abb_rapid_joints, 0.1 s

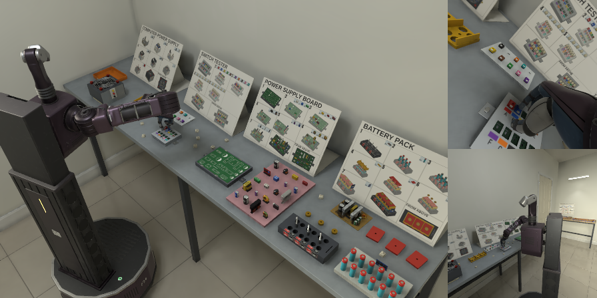R joints 101 54 -125 122 49 -68 103, 459 -209 43, -11 5 -99, 92 -37 -12, 12, tips 12 22 105, 13 57 105, 5 37 62, -8 34 55, -18 33 50. Torso joints 594. Base. Camera -810 -1262 1210, 67 39 -64, 46 -89 -6
MoveAbsJ [100.6,53.9,-124.6,121.6,48.7,-68.1,103.0], vmax, fine, tool0;
g_MoveTo 12.1;
Set_thumb [12.5,22.0,104.5];
Set_index [12.6,56.6,105.2];
Set_middle [5.3,36.8,62.3];
Set_ring [-7.9,33.5,55.2];
Set_little [-17.9,32.7,49.6];
Set_torso [594.5];
Set_base [0.0,0.0,0.0];

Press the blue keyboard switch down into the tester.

MoveAbsJ [101.4,49.5,-122.1,117.6,52.1,-68.7,101.6], vmax, fine, tool0;
g_MoveTo 14.2;
Set_thumb [12.7,22.4,104.5];
Set_index [12.7,60.5,106.5];
Set_middle [5.2,36.7,62.1];
Set_ring [-7.9,33.5,55.3];
Set_little [-17.7,32.7,49.0];
Set_base [-0.1,0.1,0.0];
